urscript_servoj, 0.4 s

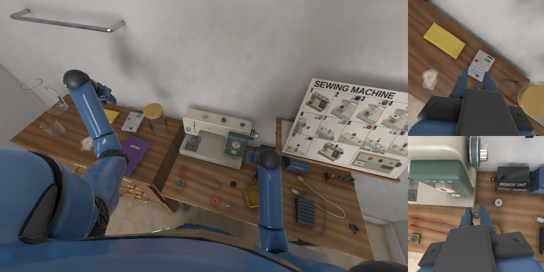R joints -11 -1 122 -2 -90 3, 507 -138 209, 51 7 -86, 14 -99 0, 20. L joints 40 40 90 9 -100 -14, 588 598 357, 46 19 -87, 37 -93 0, 36. Torso joints 689. Base. Camera 102 15 886, 57 12 -81, 20 -98 0
servoj([-0.1937, -0.0251, 2.1333, -0.0291, -1.5726, 0.0466]) # right
rq_move(202) # right
servoj([0.6997, 0.6909, 1.5691, 0.1574, -1.7535, -0.2485]) # left
rq_move(157) # left
set_torso([0.689])
set_base([0.000, 0.000, 0.0000])

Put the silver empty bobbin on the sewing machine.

servoj([-0.2311, 0.2187, 2.0855, -0.0034, -1.7680, 0.0117]) # right
rq_move(206) # right
servoj([0.6997, 0.6915, 1.5678, 0.1577, -1.7533, -0.2486]) # left
set_base([0.000, 0.000, -0.0002])
